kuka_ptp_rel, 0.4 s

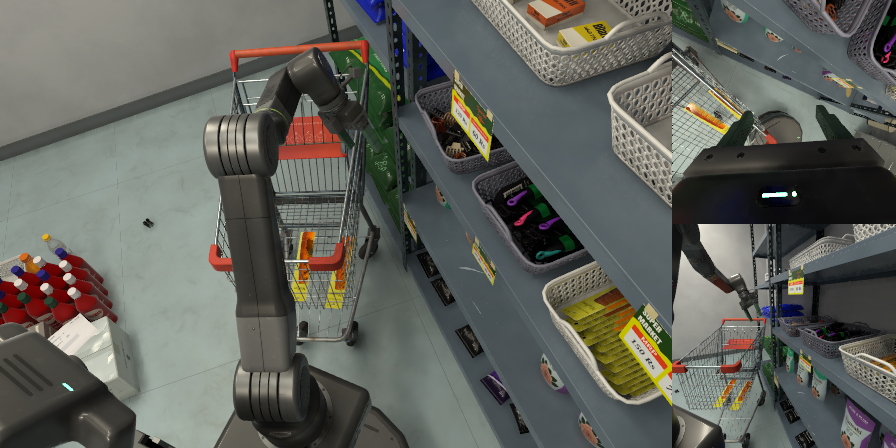R joints -22 46 61 -24 84 -138, 649 80 1035, 1 -44 -90, -25 -87 43, 90. Torso joints 445. Camera -97 -344 1920, 47 35 -81, 42 -89 -14

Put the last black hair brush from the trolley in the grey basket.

PTP_REL {A1 0.23, A2 0.07, A3 -0.15, A4 -0.04, A5 -0.02, A6 -0.23}
